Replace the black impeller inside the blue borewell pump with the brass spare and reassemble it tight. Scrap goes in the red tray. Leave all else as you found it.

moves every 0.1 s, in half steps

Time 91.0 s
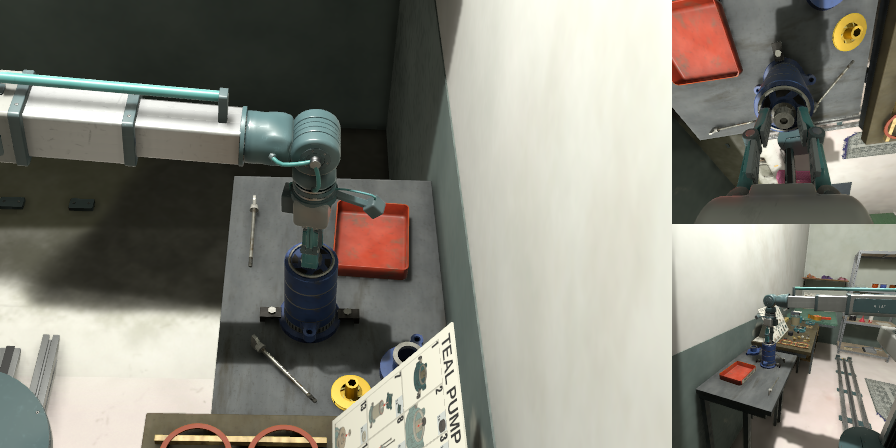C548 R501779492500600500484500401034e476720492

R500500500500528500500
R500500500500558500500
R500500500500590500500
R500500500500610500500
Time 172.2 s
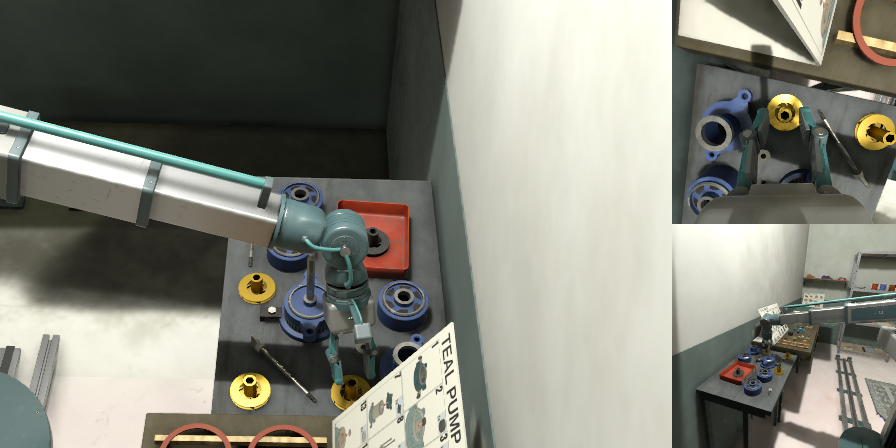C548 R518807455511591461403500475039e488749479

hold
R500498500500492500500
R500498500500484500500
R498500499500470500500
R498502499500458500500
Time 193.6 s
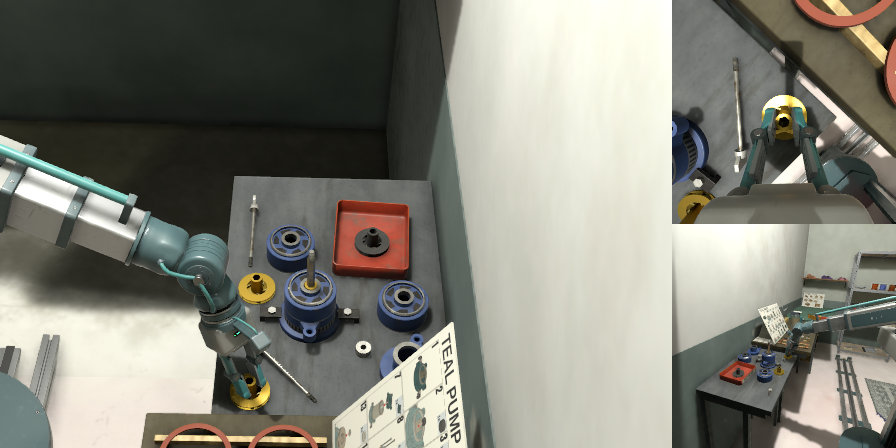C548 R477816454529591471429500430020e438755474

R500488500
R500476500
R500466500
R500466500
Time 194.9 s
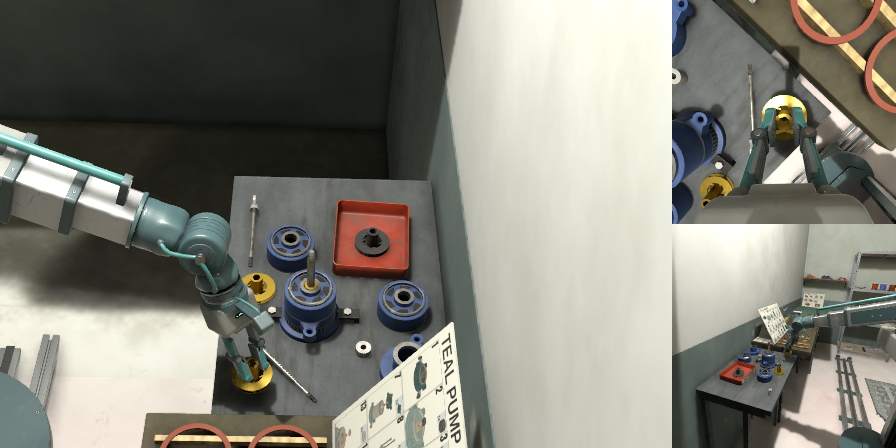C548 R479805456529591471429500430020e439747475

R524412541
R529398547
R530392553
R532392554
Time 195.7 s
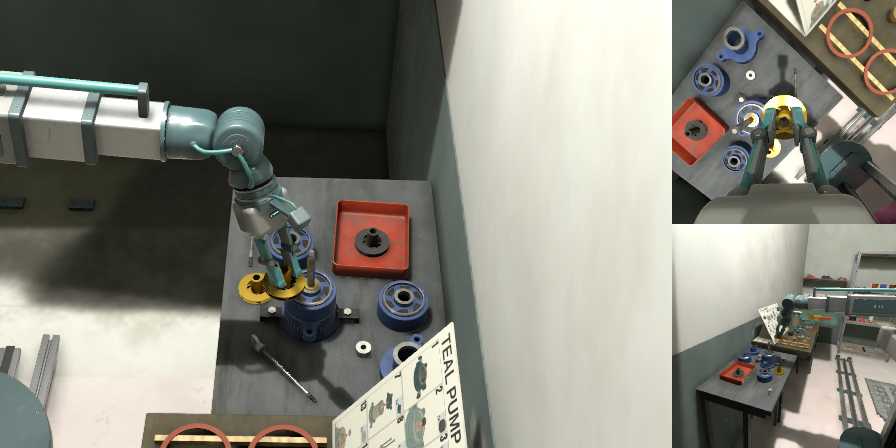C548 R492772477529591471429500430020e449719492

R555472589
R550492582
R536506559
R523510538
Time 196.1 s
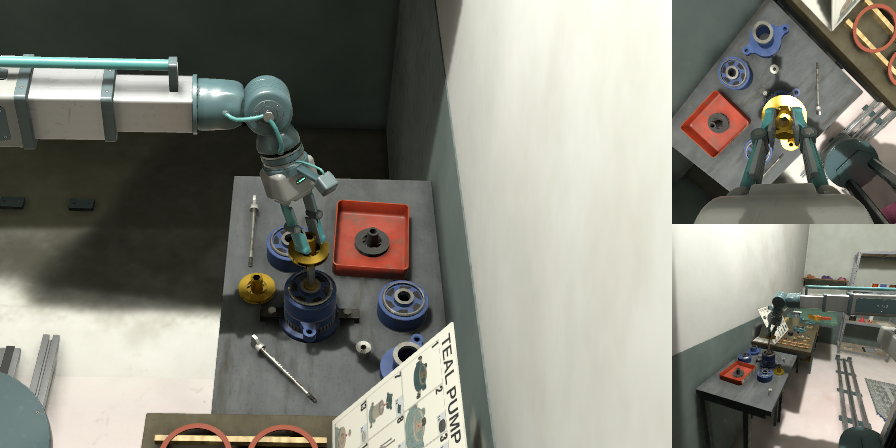C548 R500770491529591471430500429020e458717504

R510508518
hold
hold
hold
R500506500
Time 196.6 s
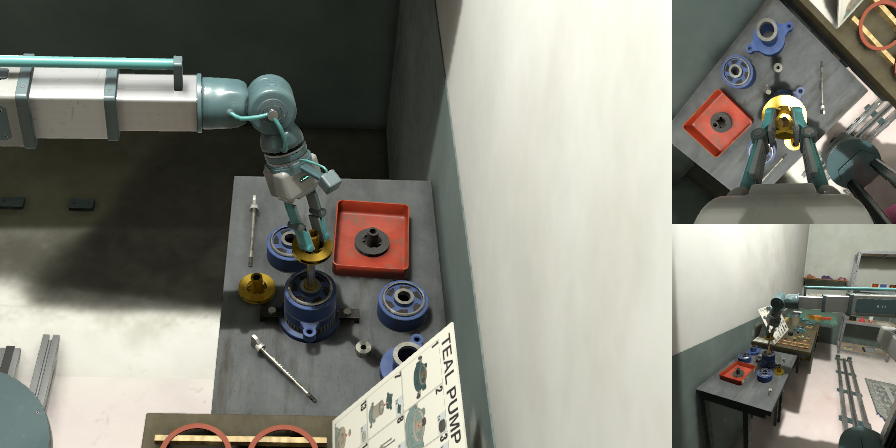C548 R501771492529591471430500429020e459718506

R500514500
R500524500
R498528499
R498526499
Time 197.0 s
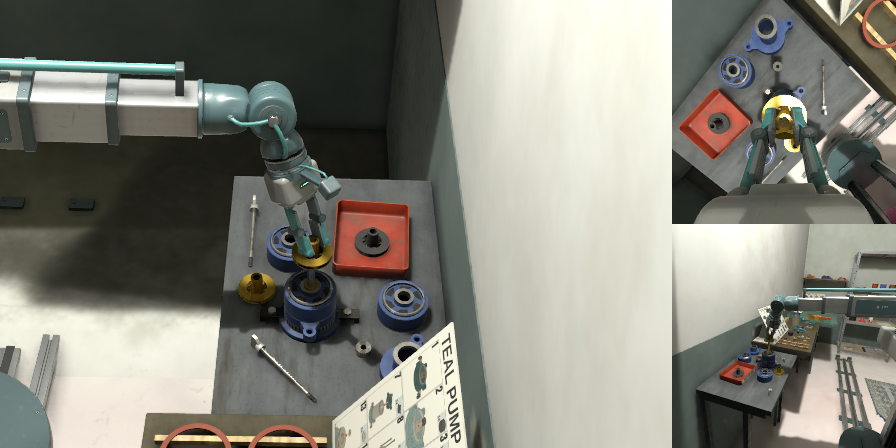C548 R501774492529591471430500429020e460721506

R500522500500498500500
hold
hold
hold
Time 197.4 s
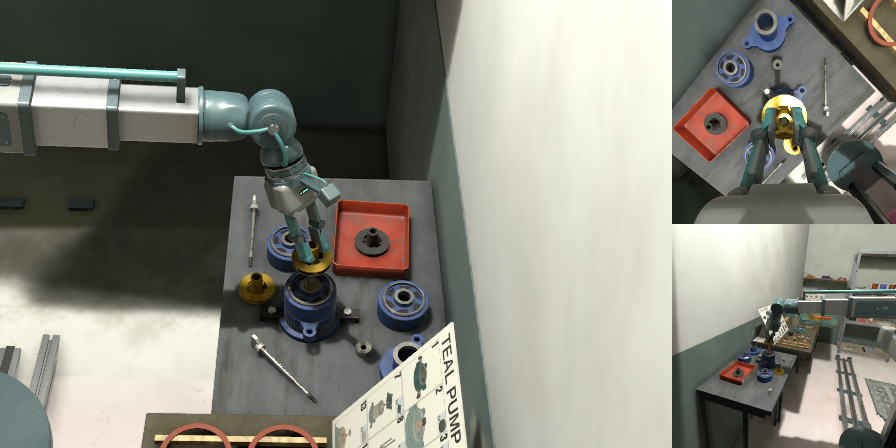C548 R501778492529591472430500428020e459723506

hold
R500508500
R498520499
R500542500
R500556500
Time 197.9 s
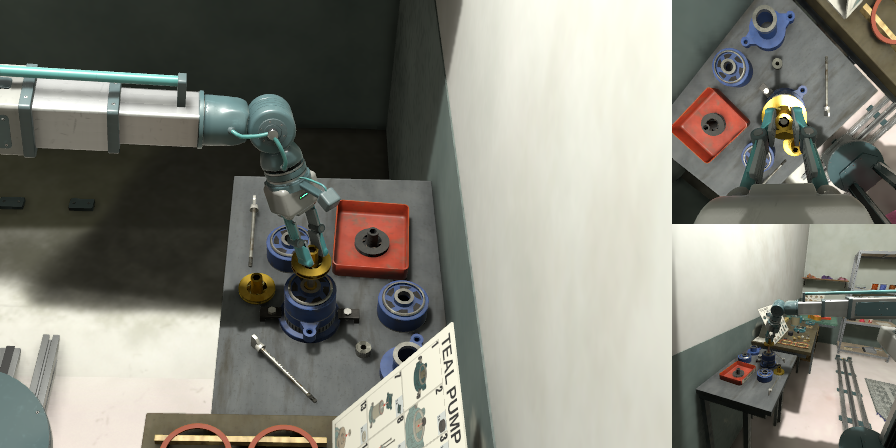C548 R501781492529591472430500428020e459726506

R500562500
R500558500
R500544500
R500530500
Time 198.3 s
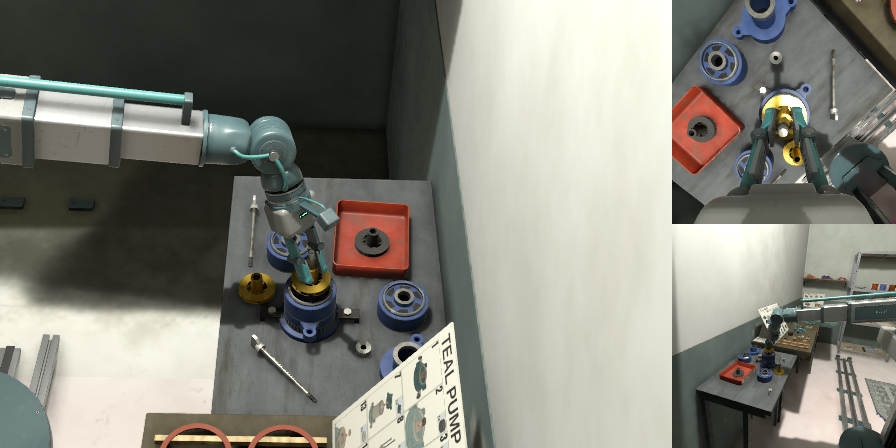C548 R501792492529591472430500428020e460735506

hold
hold
hold
R500502500500500500519
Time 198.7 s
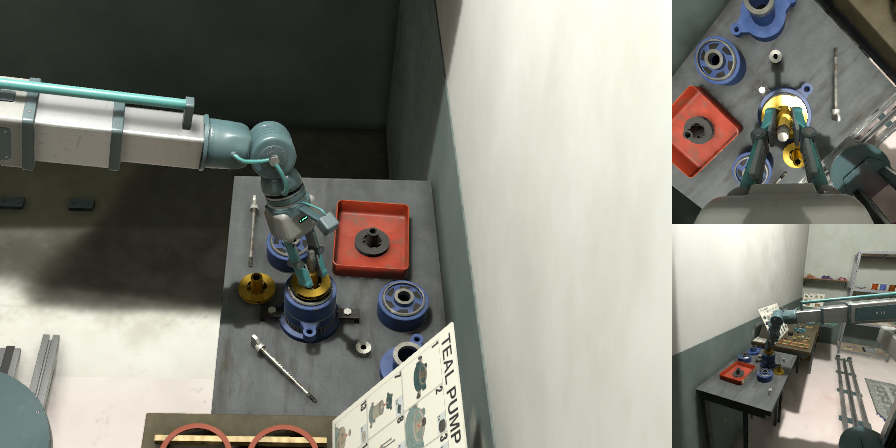C548 R501793492529591472430500428020e460737506

hold
hold
hold
hold
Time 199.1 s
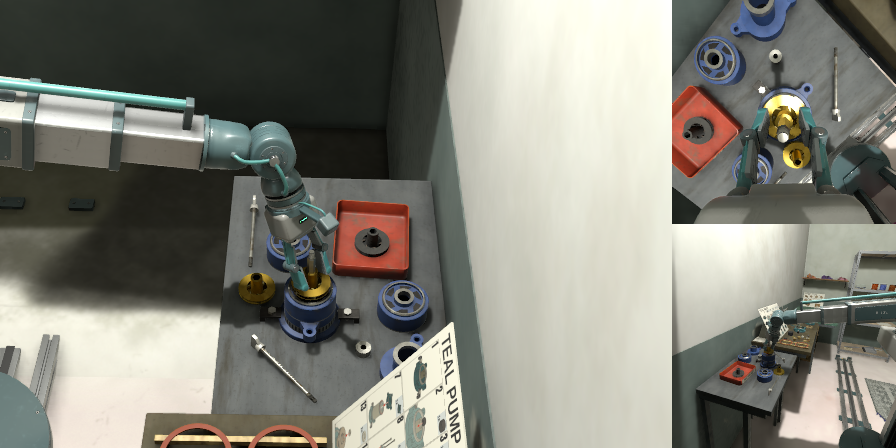C548 R501794492529591472430500428039e460737506

hold
R500496500
R498486499
R500472496
R505460489500502500500
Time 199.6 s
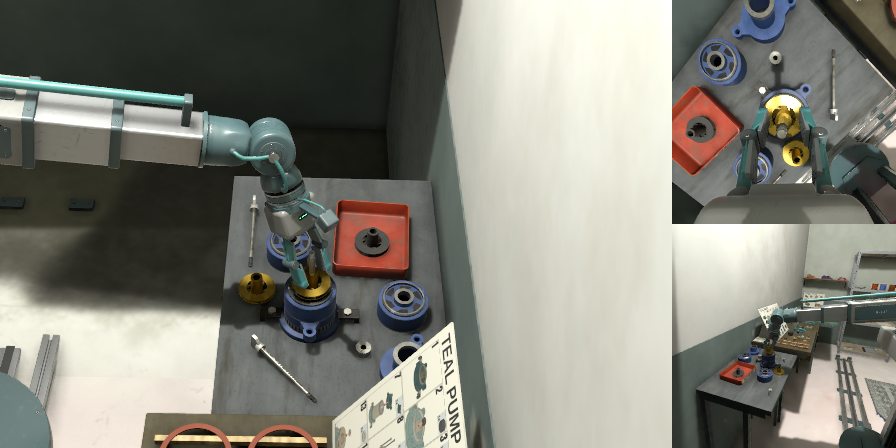C548 R501791492529591472430500428039e460735506

R514458478500504500500
R523466465500508500500
R534482462502512501500
R547500471502518501500
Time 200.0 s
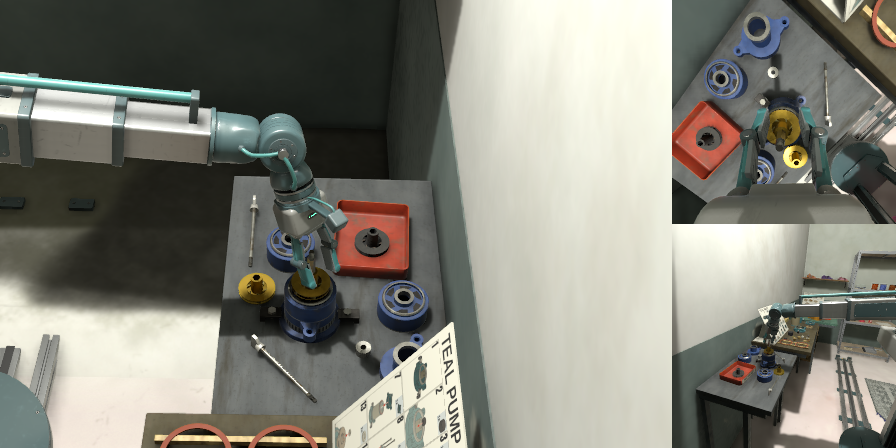C548 R505785486527592471426500432039e463730502

R564518489500524500540
R579536510500530500540
R591548525500534500540
R597556534497538501540
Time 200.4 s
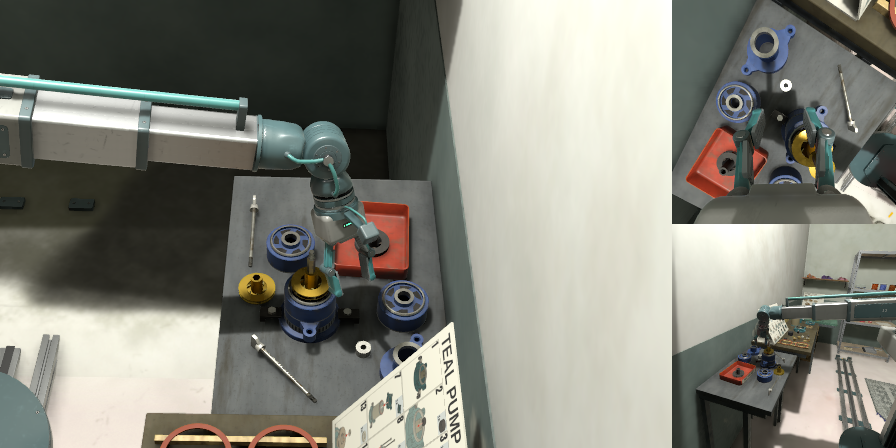C548 R519792488521592466415500447056e480734504

R598560536497538501540
R595558537498536499533
R584552535498532499500
R568546527497528498500
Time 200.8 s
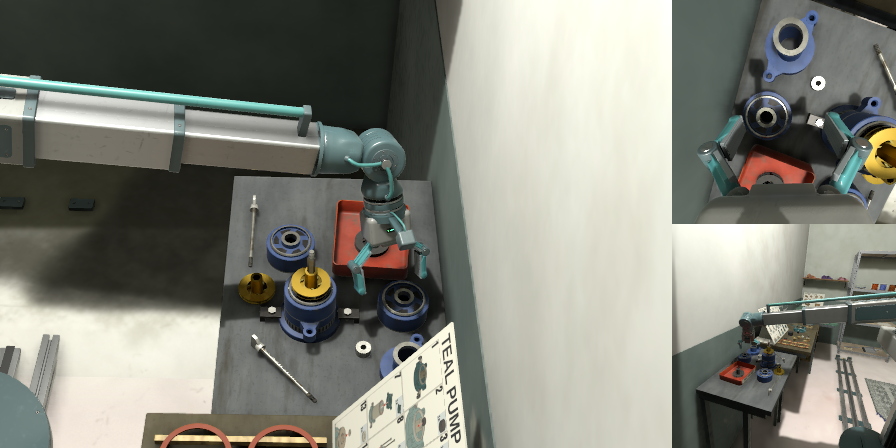C548 R535802494513591461406500467096e501744512

R549538520497520498500
R529530511498512499500
R515520507
R505512503
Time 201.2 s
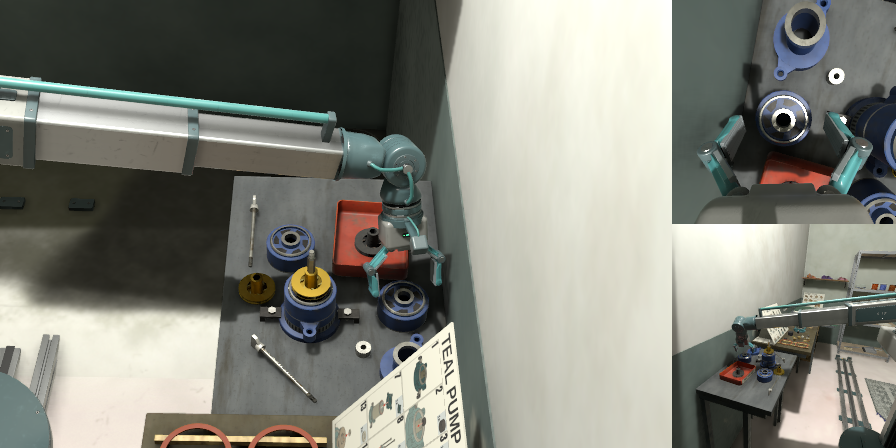C548 R540807496511591459403500474096e510750516

R502506501
hold
hold
R500510500
R500524500
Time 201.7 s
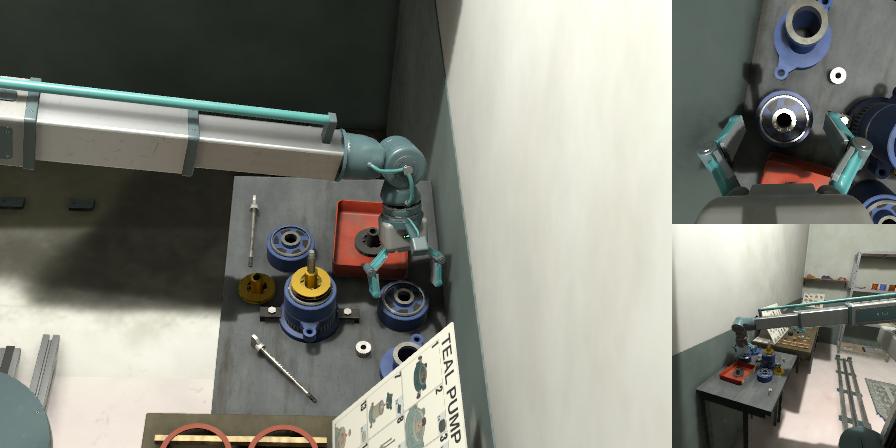C548 R541808496511591459404500474096e510751516

R500546500
R502560501
R502558501
R502542501
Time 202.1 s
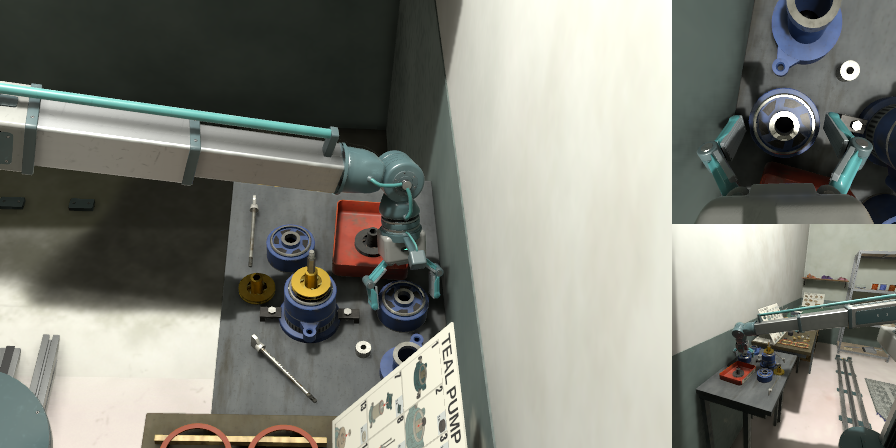C548 R541815496511591459404500474096e511759516

R500524500
hold
hold
R500500500500500500460
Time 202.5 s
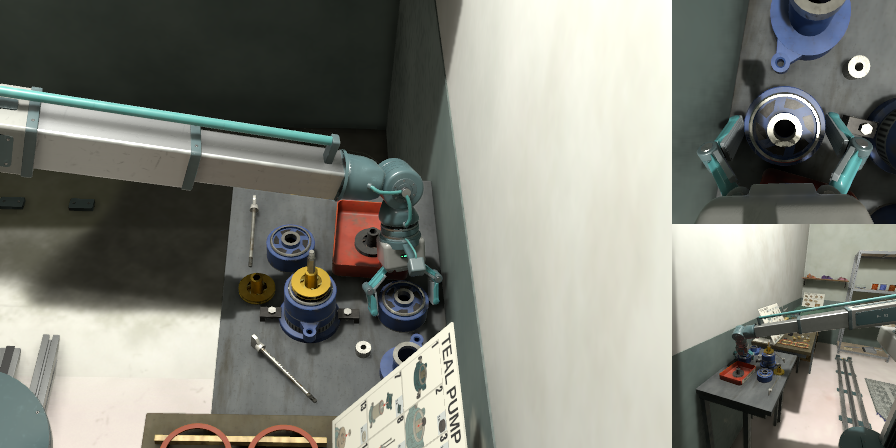C548 R541820496511591459404500474096e511762516

R498500499500500500460
R500500500500500500460
R500500500500500500460
R500500500501500498490
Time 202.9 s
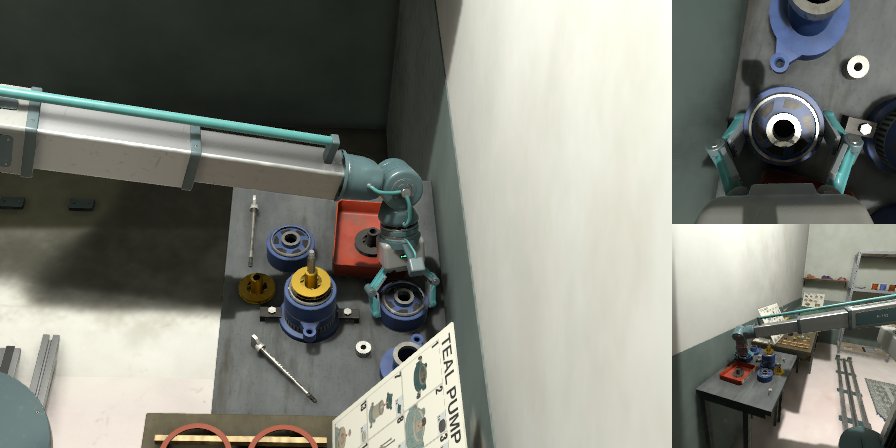C548 R541820496511591459404500474087e511762516

R500500500501500498490
R500498500500500500490
R500488500
R500476500
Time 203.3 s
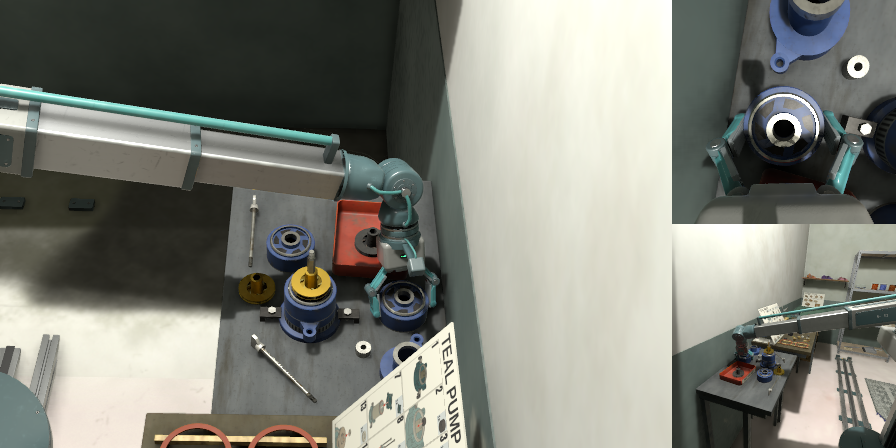C548 R541820496511591459404500474087e511761516

R500464500
R500462500
R499470502
hold
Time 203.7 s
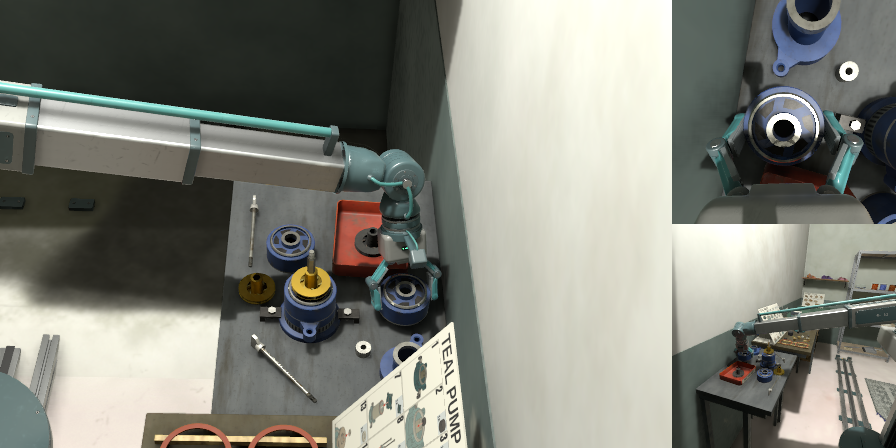C548 R541814496511591459404500474087e511756516

hold
hold
hold
R496486500
R488474500501496498500
